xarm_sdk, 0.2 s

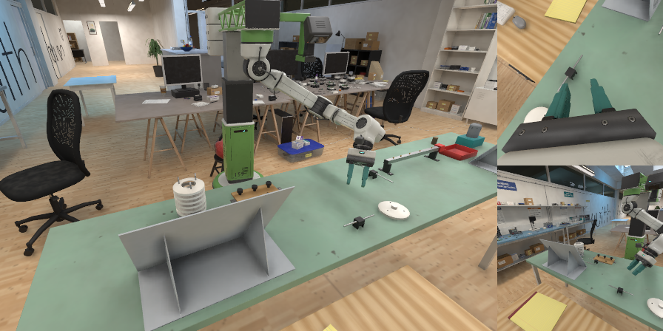R 833 239 134, 51 -40 -76, -62 -78 -1, 40. Base. Camera 1511 -353 616, -86 23 -45, 26 97 0
arm.set_servo_cartesian([832.9, 238.6, 134.5, -179.4, -40.7, -39.0])
arm.set_gripper_position(358)
base.move(0.0, 0.0, 0.0)

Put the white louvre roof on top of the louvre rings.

arm.set_servo_cartesian([848.1, 291.8, 124.1, -179.4, -40.7, -31.0])
base.move(-0.1, -0.1, 0.0)
